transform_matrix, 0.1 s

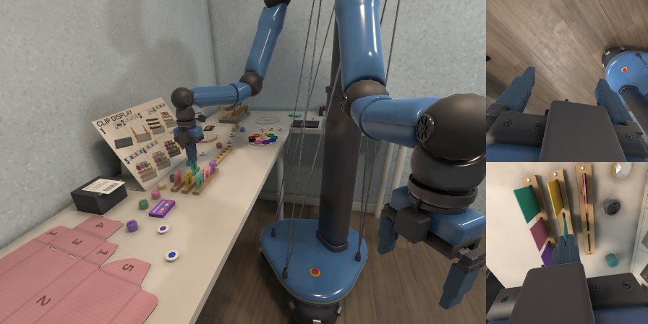R 539 -24 96, 0 0 -100, 79 -62 0, 1. L 308 677 146, 0 0 -100, 0 -100 0, 94. Base. Camera 626 856 473, -28 -86 -43, -94 34 -7
right matrix: 0.618 0.786 0.003 0.539 0.786 -0.618 0.001 -0.024 0.003 0.002 -1.000 0.096; gripper: 0.001
left matrix: 1.000 0.000 -0.001 0.308 0.000 -1.000 0.000 0.677 -0.001 0.000 -1.000 0.146; gripper: 0.094
base: 0.000 0.000 0.000

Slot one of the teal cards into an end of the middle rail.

right matrix: 0.625 0.781 0.003 0.523 0.781 -0.625 0.000 -0.052 0.002 0.002 -1.000 0.128; gripper: 0.000
left matrix: 1.000 0.000 0.000 0.307 0.000 -1.000 0.000 0.677 0.000 0.000 -1.000 0.146
